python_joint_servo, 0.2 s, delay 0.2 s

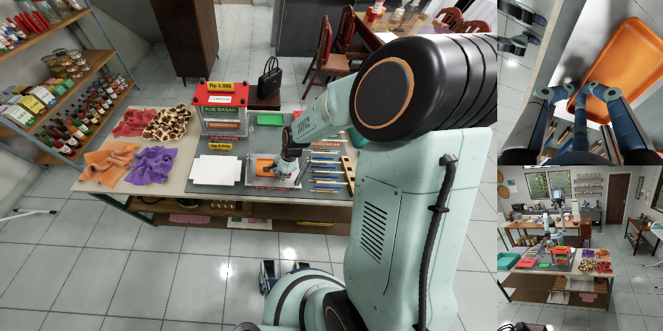R joints -10 27 116 2 28 9, 417 91 866, 1 4 -100, 100 -1 1, 0, tips 0 -9 146, 6 4 145, -5 4 146. Torso joints 270. Base. Camera 43 213 1507, 55 3 -84, 5 -100 0
arm.servo_j([-0.182, 0.470, 2.021, 0.031, 0.491, 0.162])
arm.gripper.move(0.000)
arm.move_thumb(0.000, -0.009, 0.146)
arm.move_index(0.006, 0.004, 0.145)
arm.move_middle(-0.005, 0.004, 0.146)
torso.move(0.270)
base.move(0.000, 0.000, 0.000)

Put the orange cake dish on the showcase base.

arm.servo_j([-0.185, 0.468, 2.024, 0.031, 0.488, 0.164])
arm.move_thumb(0.000, -0.011, 0.146)
arm.move_index(0.008, 0.005, 0.145)
arm.move_middle(-0.007, 0.005, 0.146)
